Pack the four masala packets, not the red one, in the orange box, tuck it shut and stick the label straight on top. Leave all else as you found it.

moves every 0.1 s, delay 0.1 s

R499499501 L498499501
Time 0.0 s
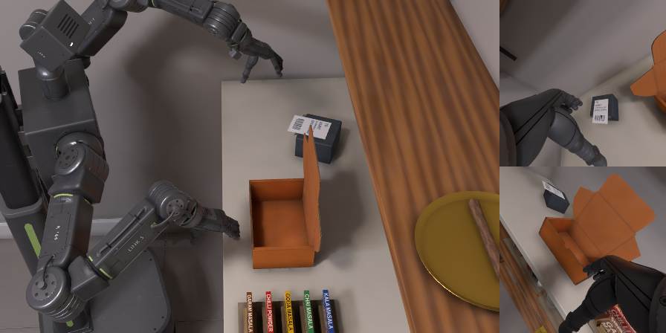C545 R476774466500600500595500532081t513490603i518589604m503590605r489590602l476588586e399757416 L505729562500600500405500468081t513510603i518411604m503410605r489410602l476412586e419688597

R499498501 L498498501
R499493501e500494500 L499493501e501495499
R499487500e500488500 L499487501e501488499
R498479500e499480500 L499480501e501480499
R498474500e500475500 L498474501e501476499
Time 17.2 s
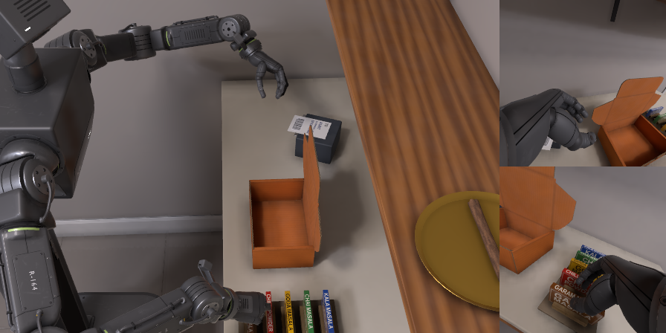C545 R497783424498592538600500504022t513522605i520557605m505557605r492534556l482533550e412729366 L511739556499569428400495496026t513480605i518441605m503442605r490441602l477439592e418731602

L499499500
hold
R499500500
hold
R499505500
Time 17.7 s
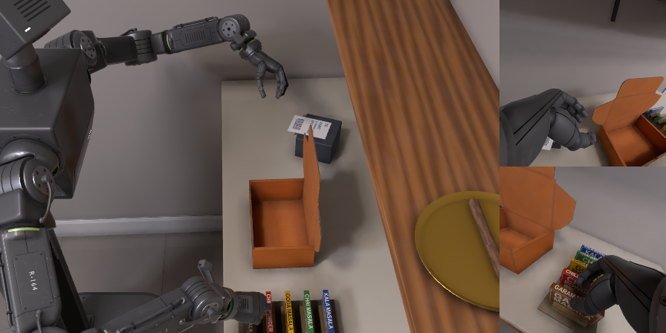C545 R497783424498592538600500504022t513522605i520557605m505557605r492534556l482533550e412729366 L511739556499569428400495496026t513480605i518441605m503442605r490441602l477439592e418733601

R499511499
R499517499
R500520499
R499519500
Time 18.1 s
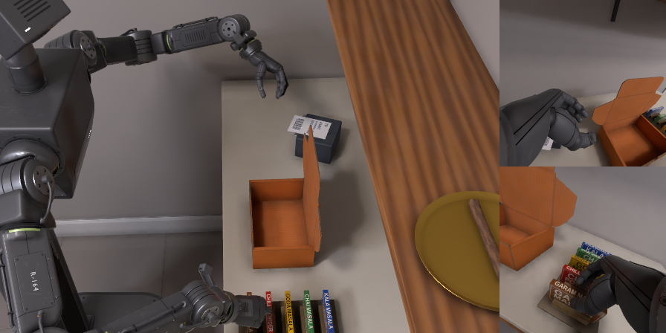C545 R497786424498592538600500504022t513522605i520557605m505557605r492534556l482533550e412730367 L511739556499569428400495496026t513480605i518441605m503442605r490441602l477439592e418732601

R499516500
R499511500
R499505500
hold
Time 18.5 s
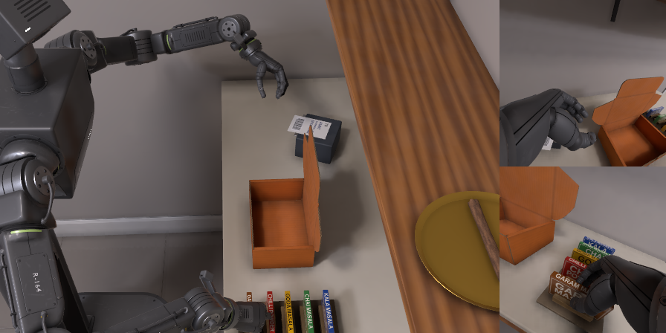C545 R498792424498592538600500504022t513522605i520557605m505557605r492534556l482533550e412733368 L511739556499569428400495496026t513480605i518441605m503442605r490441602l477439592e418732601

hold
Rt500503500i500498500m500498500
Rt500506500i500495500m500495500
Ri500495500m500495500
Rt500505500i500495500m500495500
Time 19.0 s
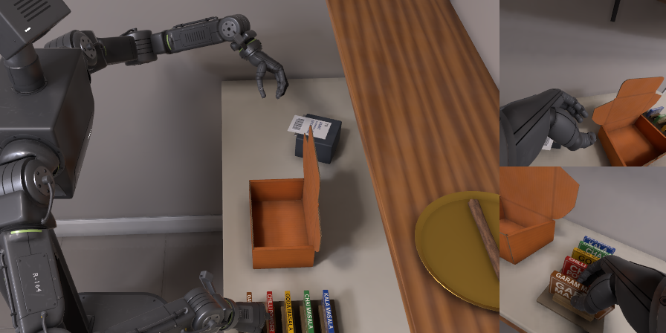C545 R497792424498592538600500504015t513526605i520554606m505553605r492534556l482533550e412733369 L511739556499569428400495496026t513480605i518441605m503442605r490441602l477439592e418732601

Rt500505500i500494500m500495500
Rt500503500i500494500m500494500
Rt500503499i500498499m500498499
Rt501509497i499498498m500498498r500500499
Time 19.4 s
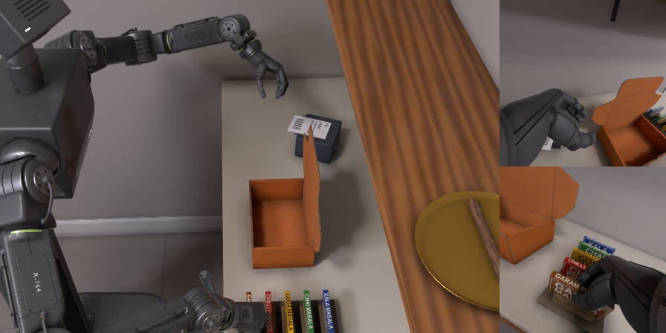C545 R498792424498592538600500504009t513527605i520549606m506549606r492534556l482533550e412733369 L511739556499569428400495496026t513480605i518441605m503442605r490441602l477439592e418732601

Rt501514495i499496498m499496497r500500497l500500498
Rt501514495i499494498m499494497l501500498
Rt501512496l501500498
R499494500r500500498l501500498
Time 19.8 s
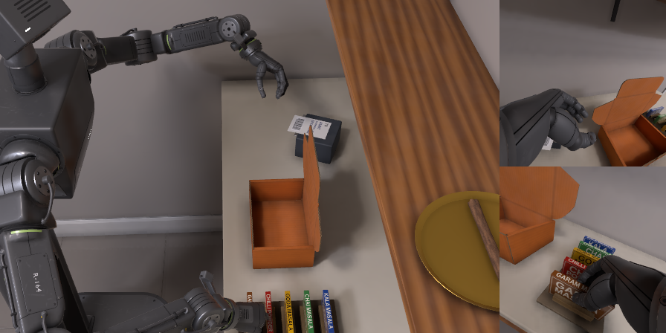C545 R497792424498592538600500504007t513530604i520550605m505550605r492534553l482533548e412733369 L511739556499569428400495496026t513480605i518441605m503442605r490441602l477439592e418732601

R499487500r500500498
R499473500
R499461501501500500500r500500498l500500498
R500450506
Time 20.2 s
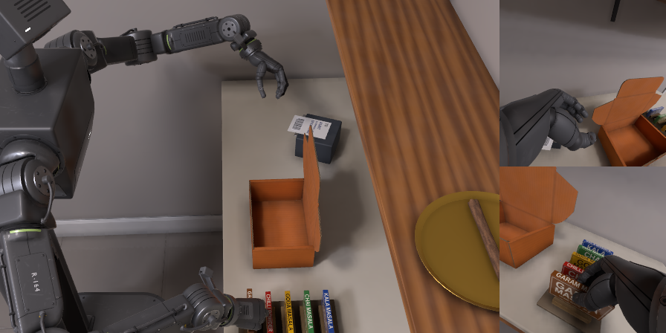C545 R498788424498592538600500504007t513530604i520550605m505550605r492533552l483533546e412731368 L511739556499569428400495496026t513480605i518441605m503442605r490441602l477439592e418732601

R501446513
R503456530r500501498l500501498
R506471546
R508486560
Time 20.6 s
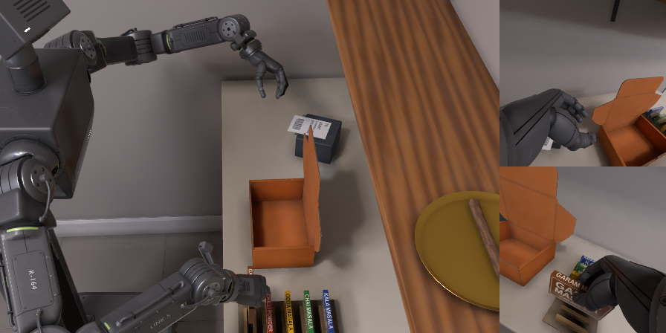C545 R498771430498592539600500504007t513530604i520550605m505550605r492534549l482534544e414727366 L511739556499569428400495496026t513480605i518441605m503442605r490441602l477439592e418732601

R509494565
R509497566r500501499l500501499
R508498566e537526544
R508498566
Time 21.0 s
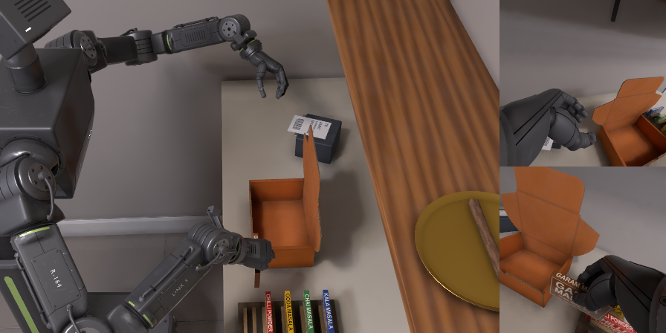C545 R502769451498592539600500504007t513530604i520550605m505550605r492535548l482535543e425737377 L511739556499569428400495496026t513480605i518441605m503442605r490441602l477439592e418732601

R508498566
R508498566r499501499
R508499566
R508499565
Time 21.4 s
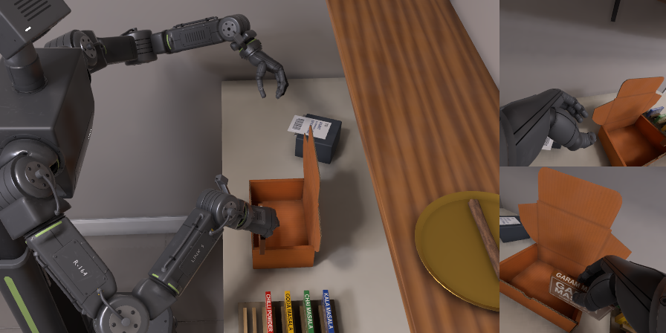C545 R505768474498592539600501504007t513530604i520550605m505550605r492536547l482535542e437745393 L511739556499569428400495496026t513480605i518441605m503442605r490441602l477439592e418732601

R508498565
R508500563e523502555
R507503560e520499552
R505511543
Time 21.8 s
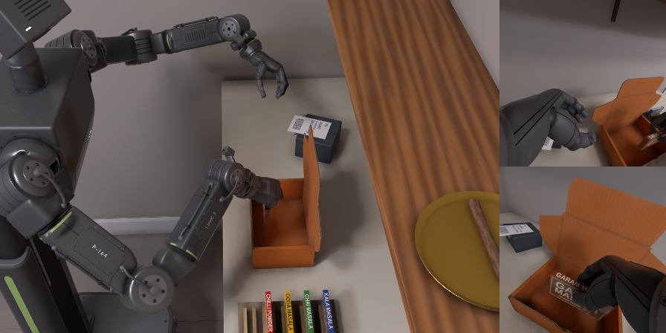C545 R508769496498592539600501504007t513530604i520550605m505550605r491536547l482535542e445748413 L511739557499569428400495496026t513480605i518441605m503442605r490441602l477439592e418732601

R502516523
R500515507
hold
hold
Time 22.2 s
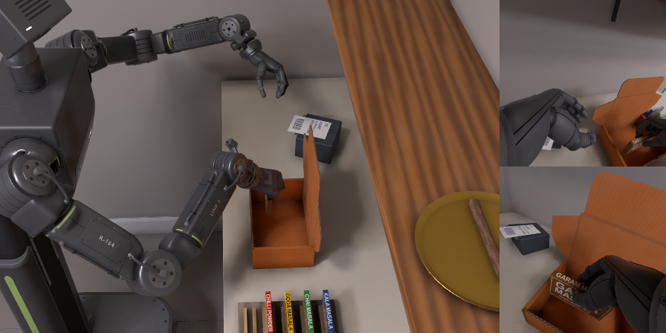C545 R509773505498592539600500504007t513530604i520550605m505550605r491536547l482535542e448748422 L511739557499569428400495496026t513480605i518441605m503442605r490441602l477439592e418732601

hold
hold
hold
hold
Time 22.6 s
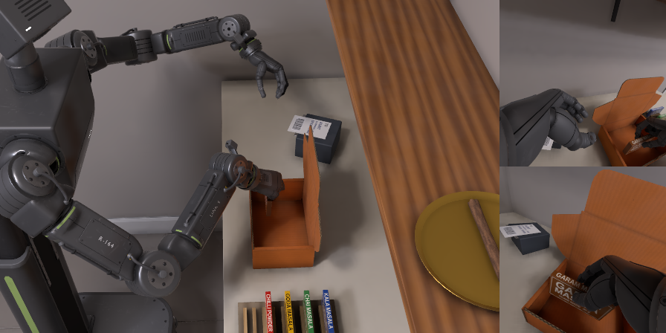C545 R509774505498592539600500504007t513530604i520550605m505550605r491536547l482535542e447749422 L511739557499569428400495496026t513480605i518441605m503442605r490441602l477439592e418732601

R499499498
R499499497
R499499497
hold
hold
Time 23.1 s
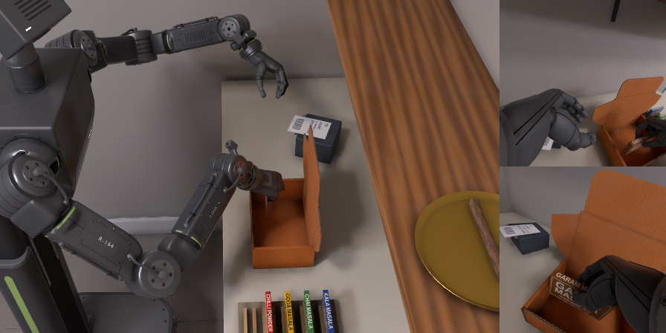C545 R509774504498592539600500504007t513530604i520550605m505550605r491536547l482535542e447749422 L511739557499569428400495496026t513480605i518441605m503442605r490441602l477439592e418732601

hold
R499507498
R499517498
R499530498
R499537499
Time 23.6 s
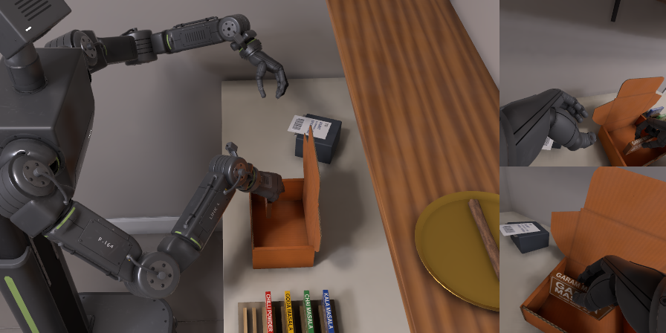C545 R509776504498592539600500504007t513530604i520550605m505550605r491536547l482535542e446749422 L511739557499569428400495496026t513480605i518441605m503442605r490441602l477439592e418732601

R499539499i498493497
R499535499
R499525499
R499516499
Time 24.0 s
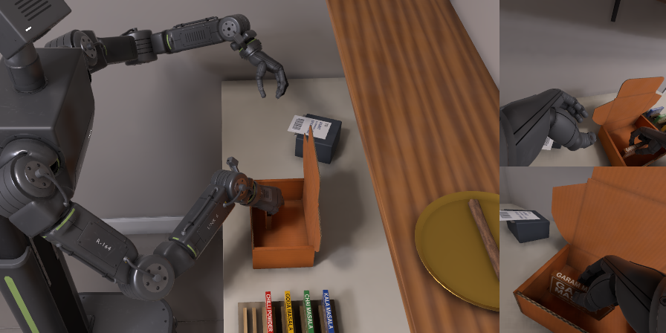C545 R509787504498592539600500504007t513530604i519550605m505550605r491536547l482535542e443753423 L511739557499569428400495496026t513480605i518441605m503442605r490441602l477439592e418732601

hold
hold
hold
hold
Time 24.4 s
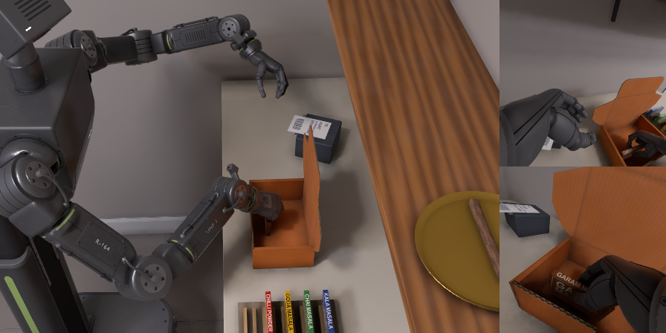C545 R509793504498592539600500504007t513530604i519550605m505550605r491536547l482535542e442754424 L511739557499569428400495496026t513480605i518441605m503442605r490441602l477439592e418732601

Rt500506498i500497499m500497499
Rt499500500i500499500m500499500
Rt500499500i500501500m500501500
Rt500499500i500502500m500502500
Rt501499500i500503500m500503500
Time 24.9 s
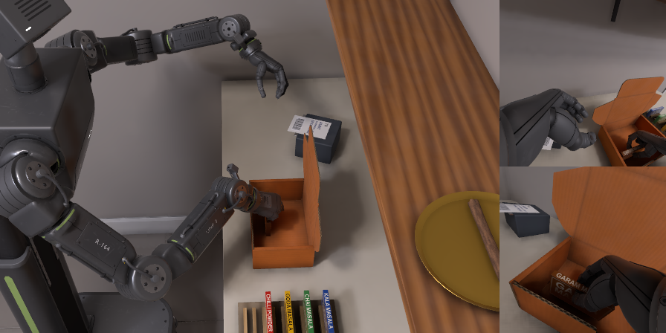C545 R509793504498592539600500504010t512528605i519550605m505550606r491536547l482535542e442754424 L511739557499569428400495496026t513480605i518441605m503442605r490441602l477439592e418732601

Rt500498500i500503500m500503500
Rt500495500i500504500m500505500r500499503l500499503
hold
Rr500498504l500498505
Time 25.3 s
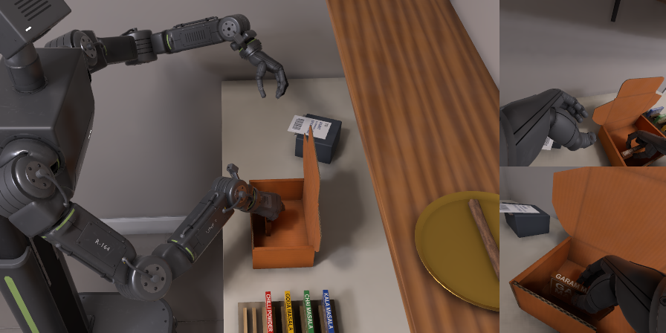C545 R509793504498592539600500504016t512525605i519554605m505554606r491536548l482535543e442754424 L511739557499569428400495496026t513480605i518441605m503442605r490441602l477439592e418732601

Ri501501500r500499504l500499502
R499497499r500500503l500500501
R499492499r500501503l501500501
R499479498r500500502e507492496
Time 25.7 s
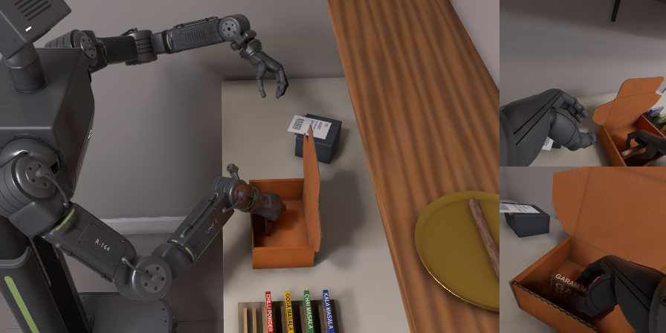C545 R509793504498592539600500504021t512523605i520556605m505557606r491534552l481533547e442754424 L511739557499569428400495496026t513480605i518441605m503442605r490441602l477439592e418732601

R499462497e512488494
R500456486r500500501l500500501
R503462467499499500500r500500501l500500501
R506476448l500500501
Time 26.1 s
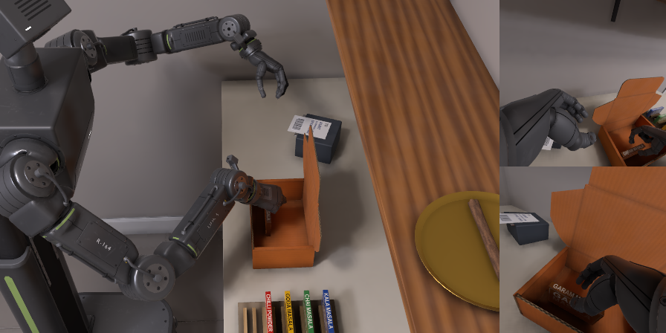C545 R509783503499592539600500504021t512522605i520556605m505557606r491534554l482533548e444751421 L511739557499569428400495496026t513480605i518441605m503442605r490441602l477439592e418732601

R507488437499500500500l500500501
R508496432
R508499430l501500501e486486451
R508500430499500500500
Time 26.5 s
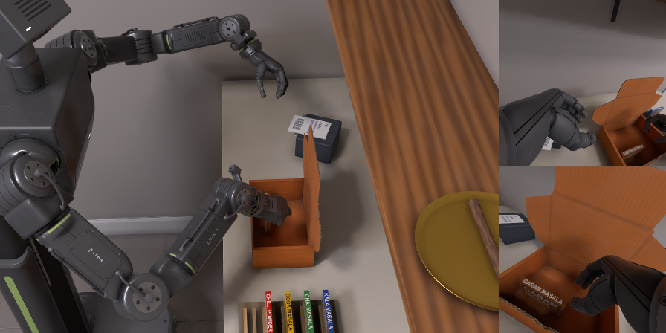C545 R512777484499592538600500504021t512522605i520556605m505557606r491534555l482533549e442748407 L511739556499569428400495496026t513480605i518441605m503442605r490441602l477439592e418732601

R508500430
R508500430
R508500430
R508500430
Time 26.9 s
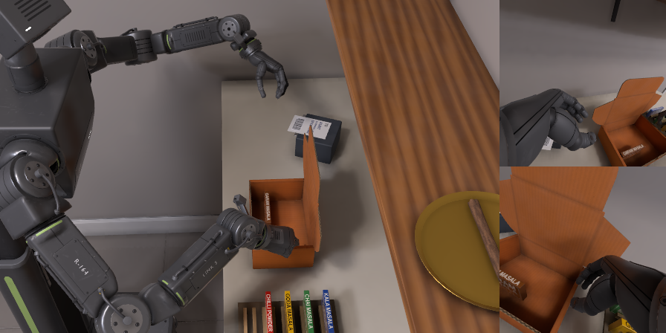C545 R515777461498593537600500504021t512522605i520556605m505557606r491534555l482533550e437743391 L511739557499569428400495496026t513480605i518441605m503442605r490441602l477439592e418732601

R508500430499500500500
R508502432
R507505437
R506510451
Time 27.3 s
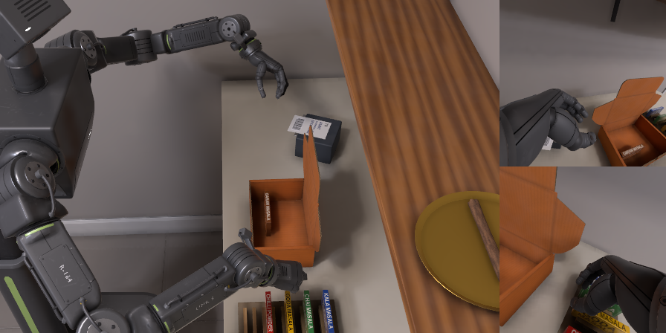C545 R518778437498593537600500504021t512522605i520556605m505557606r491534555l482533550e431736380 L511739556499569428400495496026t513480605i518441605m503442605r490441602l477439592e418732601

R503515471
R500515488
R499510497e501500501
hold
